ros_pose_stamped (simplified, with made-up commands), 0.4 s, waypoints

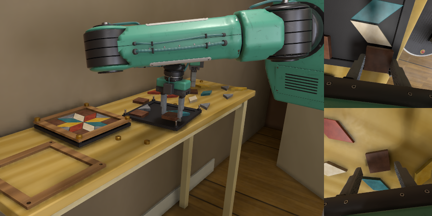R 648 -254 912, 0 0 -100, 61 -79 0, 68. L 454 156 910, 0 0 -100, -98 -20 0, 53. Base. Camera -171 976 1280, 60 -73 -33, -76 -64 4
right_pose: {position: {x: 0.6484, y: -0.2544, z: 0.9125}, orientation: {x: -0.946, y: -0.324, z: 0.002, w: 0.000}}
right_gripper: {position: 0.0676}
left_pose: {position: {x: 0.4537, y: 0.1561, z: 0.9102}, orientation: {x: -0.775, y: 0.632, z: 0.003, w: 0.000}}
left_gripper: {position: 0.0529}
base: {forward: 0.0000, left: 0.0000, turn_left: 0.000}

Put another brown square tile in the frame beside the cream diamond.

right_pose: {position: {x: 0.6487, y: -0.2552, z: 0.8846}, orientation: {x: -0.946, y: -0.324, z: 0.002, w: 0.000}}
left_pose: {position: {x: 0.4547, y: 0.1558, z: 0.8967}, orientation: {x: -0.778, y: 0.628, z: 0.000, w: 0.003}}
left_gripper: {position: 0.0431}
base: {forward: 0.0000, left: -0.0001, turn_left: 0.000}
